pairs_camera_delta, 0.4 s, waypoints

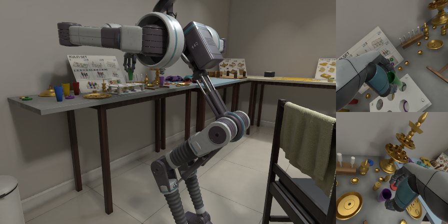R -55 -366 1926, 0 97 23, -3 -23 97, 57, tips 22 20 153, 34 97 155, 9 97 154. L -278 -313 1552, -1 97 25, 66 19 -72, 32, tips 20 -33 152, 34 -85 154, 9 -86 154. Base. Camera 1047, 0 -97 -24

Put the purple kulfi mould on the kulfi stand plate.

R: position x=-2 y=+22 z=+5 rotation rx=+0.1 ry=-0.1 rz=-0.1 grip=+1 thumb thumb_x=+0 thumb_y=+0 thumb_z=+0 index index_x=+0 index_y=+0 index_z=+0 middle middle_x=+0 middle_y=+0 middle_z=+0 | L: position x=+1 y=+21 z=+5 rotation rx=-0.8 ry=-0.6 rz=+0.4 grip=-15 thumb thumb_x=+3 thumb_y=-25 thumb_z=-7 index index_x=-2 index_y=+14 index_z=-3 middle middle_x=+0 middle_y=+11 middle_z=-3 | base forward=+0 left=+0 turn_left=+0.0
